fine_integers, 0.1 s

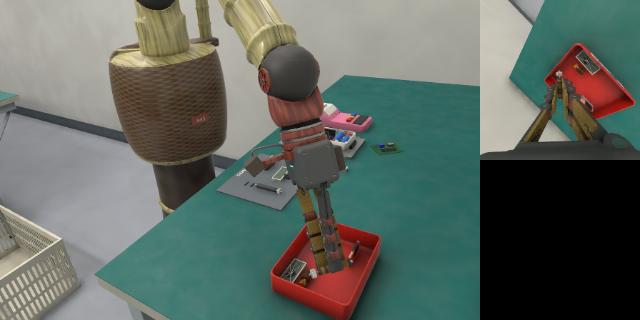R 900 -173 76, 38 -7 -92, -84 40 -37, 10. Base. Camera 1178 -499 482, -74 48 -48, 58 81 -9
90001,-17254,7587,-15289,23812,-3812,986,0,0,0

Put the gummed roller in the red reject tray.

89875,-17302,7279,-15294,23814,-3800,714,10,-3,0
